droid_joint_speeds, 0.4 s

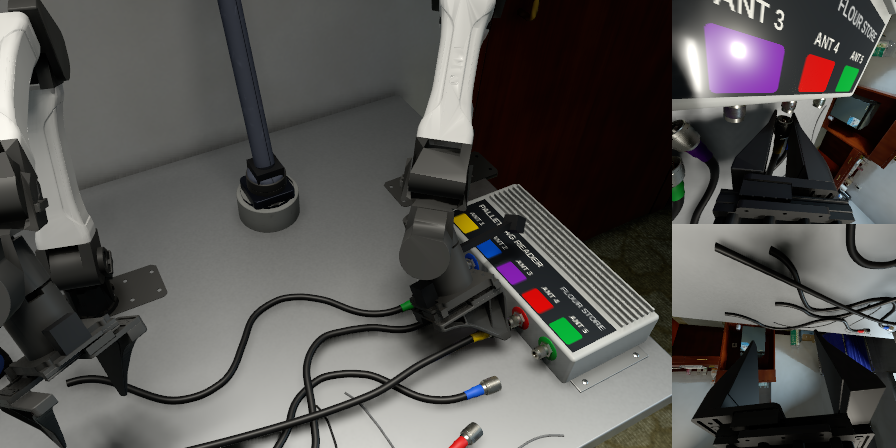R joints -15 -26 128 46 69 -38, 318 -332 127, 58 22 -79, -46 88 -9, 75. L joints 41 7 128 20 118 -53, 383 170 34, 58 12 -80, 81 0 59, 19. Camera 742 -267 747, -63 33 -70, 46 89 0

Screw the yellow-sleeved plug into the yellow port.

[0.00, 0.00, 0.00, 0.00, 0.00, 0.00, 0.00, 0.07, -0.05, -0.05, 0.18, 0.01, 0.09, 0.88]
